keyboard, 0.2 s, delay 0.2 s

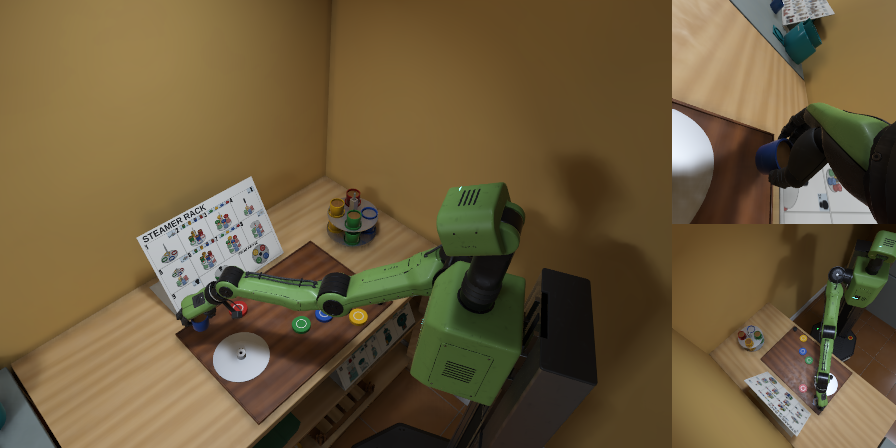R -351 1178 824, -12 94 32, -94 0 -33, 44, tips 15 15 124, 24 75 125, 6 75 126, -10 42 57. Base. Camera 1259, 3 69 73, 100 -4 0

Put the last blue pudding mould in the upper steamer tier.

> d17 r12 w43 e5 x14
